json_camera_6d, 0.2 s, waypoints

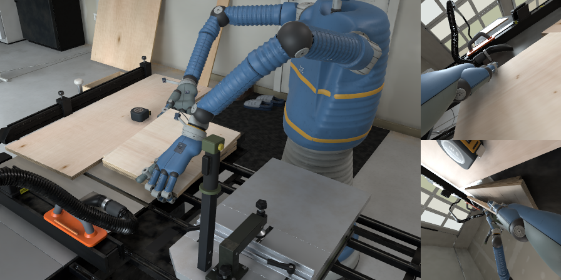R -156 -207 1861, -10 -23 -97, 1 97 -24, 46, tips 95 164 118, 47 227 156, 8 244 162, -31 231 155. L -142 190 1591, -4 87 48, 59 -37 72, 0, tips 106 -153 126, 40 -118 160, 8 -118 168, -23 -114 161. Camera 962, 1 -87 -50
{"right": {"position": [-0.156, -0.207, 1.861], "rotation": [-0.995, 0.030, 0.094, 0.008, 0.972, -0.236], "gripper": 0.046, "thumb": [0.095, 0.164, 0.118], "index": [0.047, 0.227, 0.156], "middle": [0.008, 0.244, 0.162], "ring": [-0.031, 0.231, 0.155]}, "left": {"position": [-0.142, 0.190, 1.591], "rotation": [-0.810, -0.311, 0.498, 0.585, -0.373, 0.720], "gripper": 0.000, "thumb": [0.106, -0.153, 0.126], "index": [0.040, -0.118, 0.160], "middle": [0.008, -0.118, 0.168], "ring": [-0.023, -0.114, 0.161]}}

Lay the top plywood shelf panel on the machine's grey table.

{"right": {"position": [-0.156, -0.209, 1.859], "rotation": [-0.995, 0.031, 0.091, 0.006, 0.966, -0.259], "gripper": 0.041, "thumb": [0.088, 0.168, 0.118], "index": [0.047, 0.225, 0.158], "middle": [0.008, 0.244, 0.163], "ring": [-0.031, 0.231, 0.156]}, "left": {"position": [-0.144, 0.181, 1.587], "rotation": [-0.807, -0.302, 0.508, 0.590, -0.355, 0.725], "gripper": 0.000, "thumb": [0.106, -0.152, 0.127], "index": [0.040, -0.113, 0.158], "middle": [0.008, -0.115, 0.165], "ring": [-0.023, -0.110, 0.158]}}
